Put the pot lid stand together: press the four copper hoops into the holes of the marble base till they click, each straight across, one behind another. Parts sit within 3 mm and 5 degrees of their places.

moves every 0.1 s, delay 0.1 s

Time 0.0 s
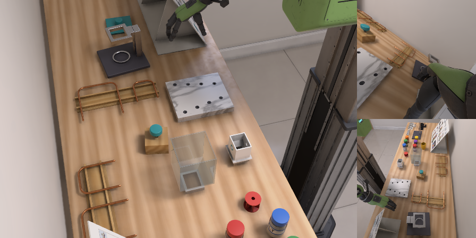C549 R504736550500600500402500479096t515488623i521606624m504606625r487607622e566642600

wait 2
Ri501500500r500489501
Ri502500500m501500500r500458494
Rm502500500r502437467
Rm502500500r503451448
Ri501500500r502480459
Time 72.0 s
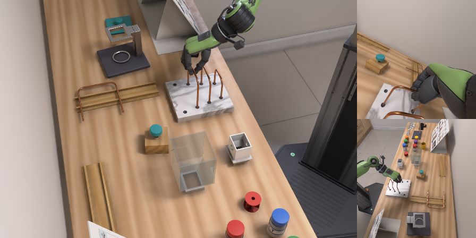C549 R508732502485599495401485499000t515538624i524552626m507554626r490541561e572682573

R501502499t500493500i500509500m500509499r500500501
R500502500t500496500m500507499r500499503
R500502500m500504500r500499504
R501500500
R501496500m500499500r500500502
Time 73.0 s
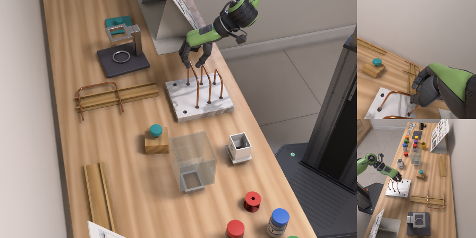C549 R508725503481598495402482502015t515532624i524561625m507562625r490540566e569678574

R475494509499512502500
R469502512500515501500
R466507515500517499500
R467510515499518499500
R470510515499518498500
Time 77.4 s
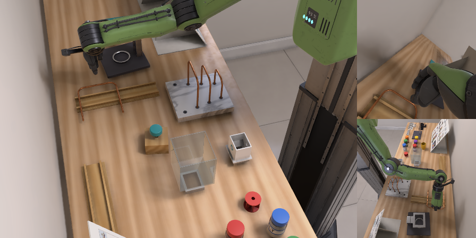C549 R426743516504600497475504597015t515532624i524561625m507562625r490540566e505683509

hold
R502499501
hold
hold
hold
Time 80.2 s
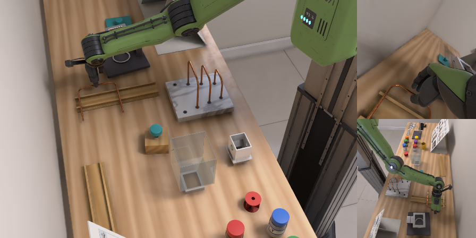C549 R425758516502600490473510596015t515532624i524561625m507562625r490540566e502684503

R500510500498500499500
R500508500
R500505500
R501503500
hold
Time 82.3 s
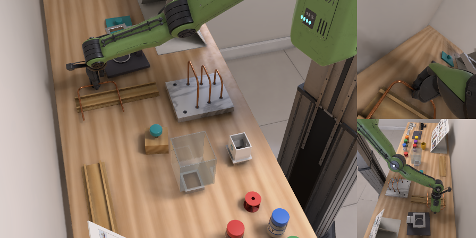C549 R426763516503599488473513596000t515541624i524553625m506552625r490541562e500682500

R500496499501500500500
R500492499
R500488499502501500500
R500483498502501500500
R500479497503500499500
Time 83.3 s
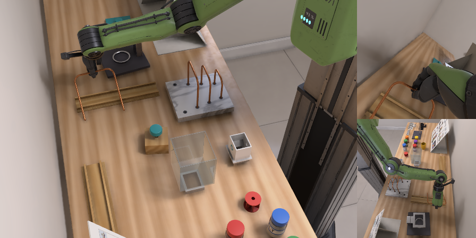C549 R426744512502600495475506597000t515541624i523552625m506552625r490541561e504684507

R505466480
R506467477500499500500
R507468476499497500500
R507471477499495499500
R507473479499492499500
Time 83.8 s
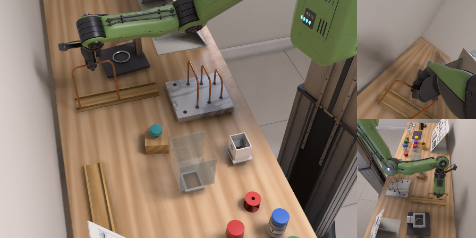C549 R430726500502600495472505596000t515541624i523552625m506552625r490541561e505684508

R505478483500489501500t501504499
R504483488501486502500
R504488493503484502500
R503491495503483502500
R503494495504483503500
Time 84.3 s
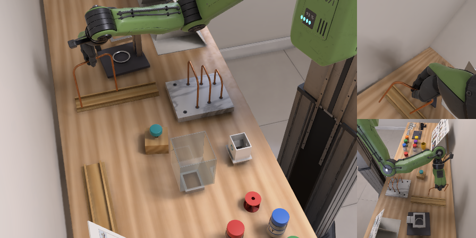C549 R432717494500600498450502586000t515542624i523552625m506552625r490541561e507685510

R503494494504483504500
R505494493504483505500
R506493492503483505500
R507493490503483505500
R508493488503483505500
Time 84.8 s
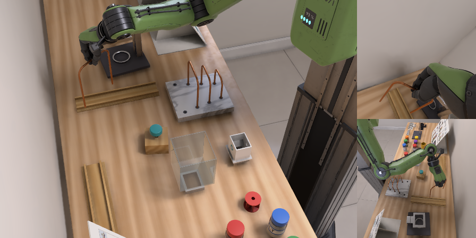C549 R434713491492600504425491566000t515542624i523552625m506552625r490541561e513686518

R510492487502483506500
R511492486502484506500
R512492486502485505500
R511493487501488504500
R509495490500491503500
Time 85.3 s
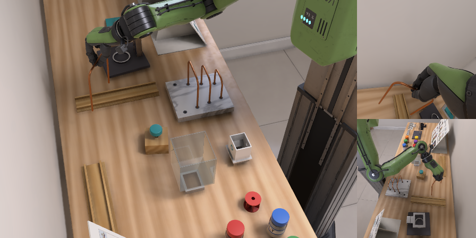C549 R439709484480598504411480541000t515542624i523552625m506552625r490541561e519685526

R506497493500494502500
R503499496500497501500
hold
hold
hold
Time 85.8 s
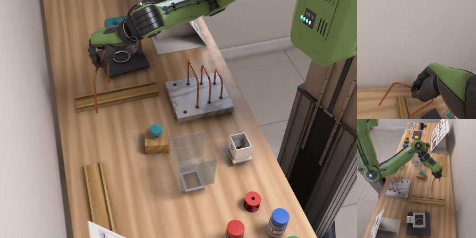C549 R441708482477597503409478534000t515542624i523552625m506552625r490541561e521685528

hold
B499500501
B492500499
B479500496
B464500492
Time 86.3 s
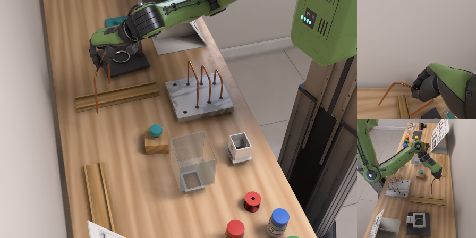C549 R442708483478597503409478534000t515542624i523552625m506552625r490541561e522685529

B451500490
B444501488
R503498502 B441501488
B443500489
B450500491
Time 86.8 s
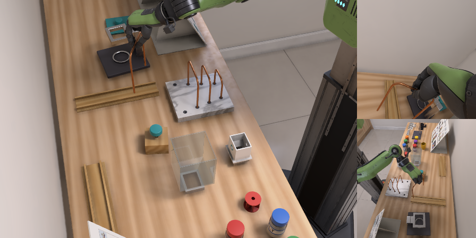C549 R468708505477597504410478538000t515542624i523552625m506552625r490541561e546685546

B461500491
B476500494
B490500498
hold
hold
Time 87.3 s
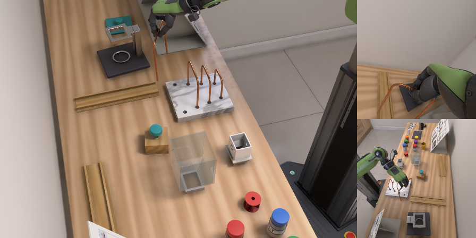C549 R481707516477597504411478540000t515542624i523552625m506552625r490541561e563685557

hold
hold
hold
R502501498500498500500
R503504494500496500500
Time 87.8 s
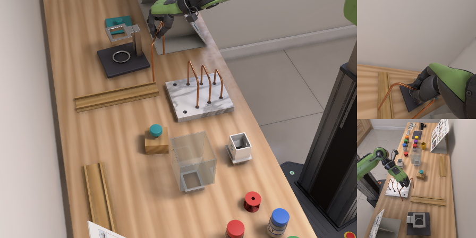C549 R481708516477597504411478540000t515542624i523552625m506552625r490541561e563685556

R507506490500493500500
R511507487500490501500
R516508485500487501500
R518509482500485501500
R520510480500484501500
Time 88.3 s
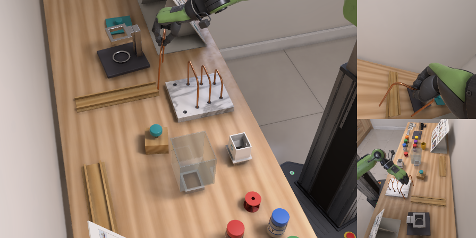C549 R486711509476597501406476523000t515542624i523552625m506552625r490541561e568686558

R520510480500485501500
R519509483499486501500
R518509485499488501500
R515509489499491500500
R510511492500494500500
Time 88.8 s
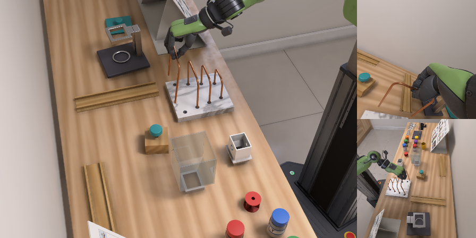C549 R496716500475597494403475499000t515542624i523552625m506552625r490541561e577687561

R505511495500496499500
R503510497
R501507499500499499500
R501504500
R501502500
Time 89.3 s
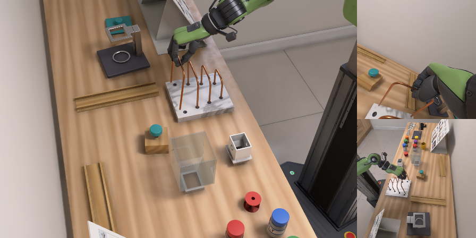C549 R497721498476597493403476494000t515542624i523552625m506552625r490541561e581689560

hold
hold
hold
hold
hold
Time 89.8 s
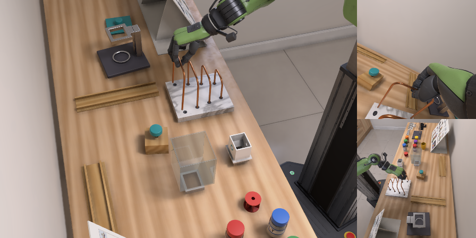C549 R498721498476597493403476494000t515542624i523552625m506552625r490541561e581689560

hold
hold
hold
hold
hold
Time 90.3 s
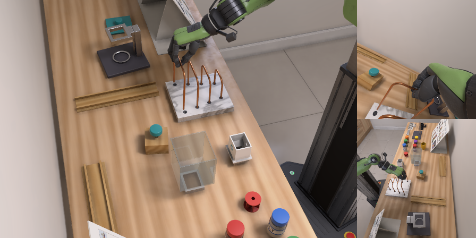C549 R498721498476597493403476494000t515542624i523552625m506552625r490541561e581689560

R502501500
R503502501
R502503500500499500500
R500503500
R500503500
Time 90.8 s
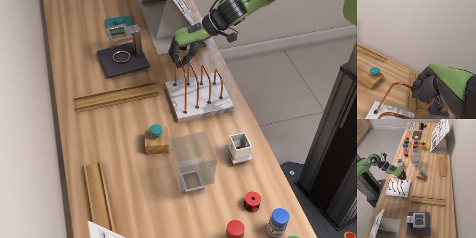C549 R498722499477597492403476493000t515542624i523552625m506552625r490541561e582689560

R500502500
hold
hold
hold
hold
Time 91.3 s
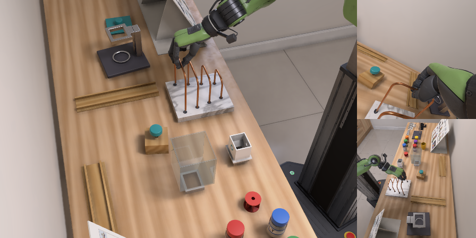C549 R498723499477597492403476493000t515542624i523552625m506552625r490541561e582689560

hold
hold
hold
hold
hold
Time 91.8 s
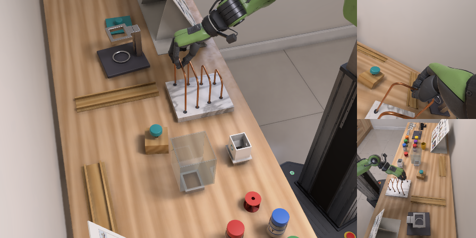C549 R498723499477597492403476493000t515542624i523552625m506552625r490541561e582689560

hold
hold
hold
hold
hold
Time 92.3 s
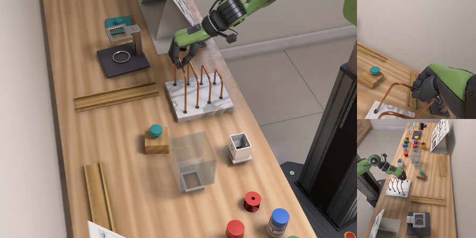C549 R498723499477597492403476493000t515542624i523552625m506552625r490541561e582689560

R501500500
hold
hold
hold
hold
